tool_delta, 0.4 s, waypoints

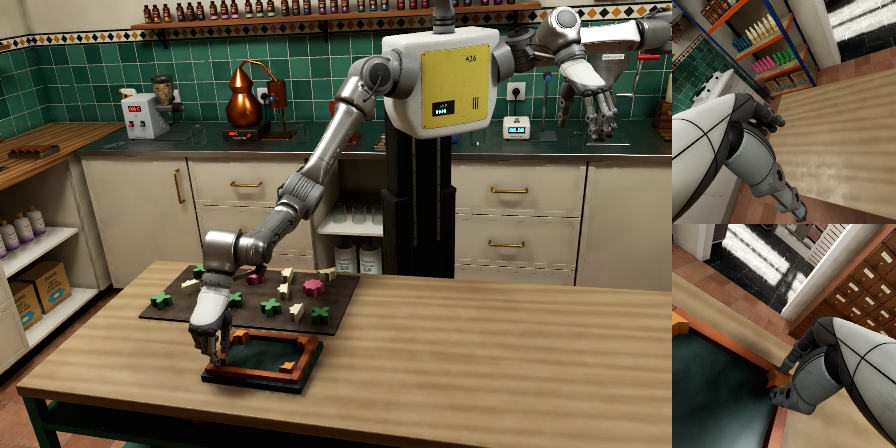R -298 744 1031, 1 100 0, -32 0 -95, 10, tips 15 31 134, 17 66 135, 7 49 67, -11 47 60. L 513 369 1278, 0 100 0, -34 0 94, 104, tips 9 10 133, 25 -112 135, 6 -113 135, -11 -113 131. Base. Camera 1631, -3 40 92, 100 7 0

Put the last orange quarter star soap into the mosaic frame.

R501496484500500502507t500498500i499507500m500499503r500499502 L500500500500500500500 B500500500
